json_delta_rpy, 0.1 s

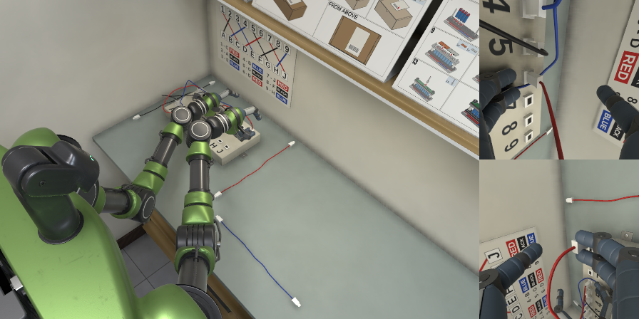R 712 287 203, 76 -2 -65, -65 1 -76, 37, tips 0 -28 146, 12 26 147, -12 26 146. L 778 492 100, 79 2 -61, 61 2 79, 89, tips 0 53 146, 12 -55 146, -12 -52 146. Base. Camera 5 -455 1218, 43 49 -76, 75 -66 0

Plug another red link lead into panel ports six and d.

{"right": {"position": {"x": 0.1, "y": 0.3, "z": -0.2}}, "left": {"position": {"x": -0.2, "y": 0.2, "z": 7.7}, "grip": 0.82}}
